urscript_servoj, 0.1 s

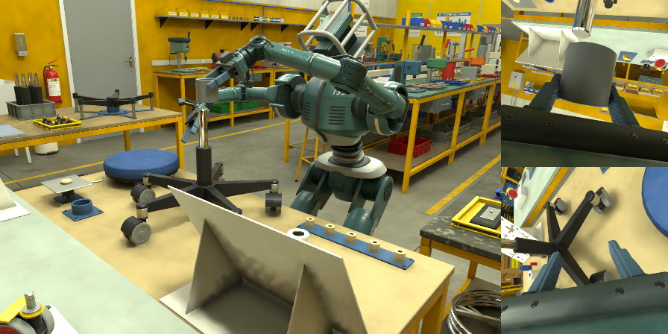R joints 104 105 -103 122 98 -39 -148, 435 -394 213, 73 34 -59, -7 -82 -57, 71. L joints 113 1 -81 79 57 -74 -115, 566 -130 434, 82 -27 -50, 31 95 0, 66. Torso joints 289. Base. Camera 1350 791 556, -70 -65 -30, -69 73 1
servoj([1.8129, 1.8392, -1.7968, 2.1276, 1.7021, -0.6800, -2.5892]) # right
rq_move(90) # right
servoj([1.9667, 0.0134, -1.4216, 1.3708, 1.0012, -1.2960, -1.9997]) # left
rq_move(101) # left
set_torso([0.289])
set_base([0.000, 0.000, 0.0000])

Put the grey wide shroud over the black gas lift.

servoj([1.8131, 1.8396, -1.7971, 2.1279, 1.7032, -0.6795, -2.5903]) # right
servoj([1.9572, -0.0483, -1.4257, 1.3143, 0.9817, -1.2657, -2.0042]) # left
rq_move(124) # left
set_base([0.000, 0.000, 0.0001])
